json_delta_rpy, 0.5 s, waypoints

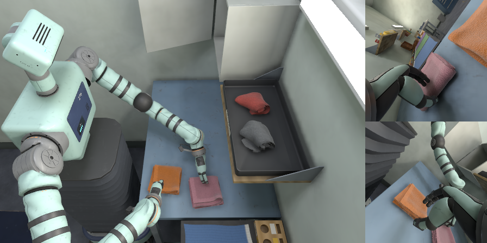R 340 -177 102, 4 20 -98, 18 96 21, 40, tips 13 13 104, 17 65 105, 4 66 105. L 538 -70 29, 23 -16 -96, -14 97 -20, 35, tips 13 -15 104, 18 -63 105, 4 -63 105. Base. Camera 468 -588 1072, -2 63 -77, 100 1 -2

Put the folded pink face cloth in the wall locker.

{"right": {"position": {"x": 0.0, "y": 0.0, "z": 0.1}, "thumb": {"thumb_x": -0.1, "thumb_y": 0.1, "thumb_z": 0.0}, "index": {"index_x": 0.2, "index_y": 0.2, "index_z": -0.2}, "middle": {"middle_x": 0.1, "middle_y": 0.4, "middle_z": 0.0}}, "left": {"position": {"x": 0.3, "y": 0.0, "z": -11.6}, "rotation": {"roll": 0.0, "pitch": 0.0, "yaw": 0.1}, "thumb": {"thumb_x": 0.1, "thumb_y": 0.2, "thumb_z": 0.0}, "index": {"index_x": 0.0, "index_y": -0.5, "index_z": -0.2}, "middle": {"middle_x": -1.0, "middle_y": -0.8, "middle_z": 0.9}}}
